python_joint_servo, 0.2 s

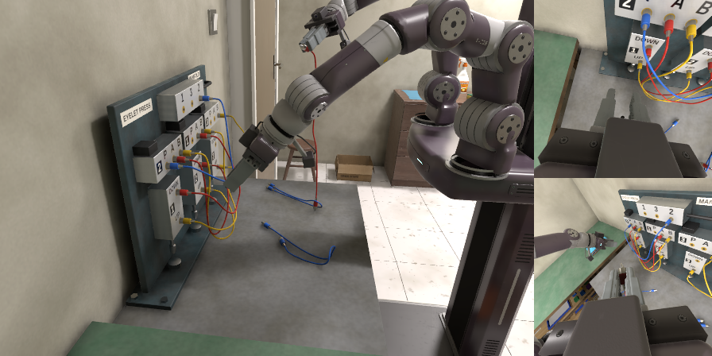R joints -1 3 -2 113 -107 -53 94, 466 -9 509, 44 78 -45, 78 -58 -23, 13. L joints 24 8 54 61 39 24 -55, 591 363 277, 64 1 -77, 0 -100 -1, 26. Torso joints 687. Base. Camera 429 1015 592, 13 -90 -42, -99 -14 0
right.servo_j([-0.022, 0.052, -0.039, 1.969, -1.866, -0.928, 1.648])
right.gripper.move(0.013)
left.servo_j([0.418, 0.141, 0.947, 1.067, 0.673, 0.419, -0.961])
left.gripper.move(0.026)
torso.move(0.687)
base.move(0.000, 0.000, 0.000)

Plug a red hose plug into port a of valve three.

right.servo_j([-0.019, 0.039, -0.099, 1.882, -1.923, -0.960, 1.851])
right.gripper.move(0.000)
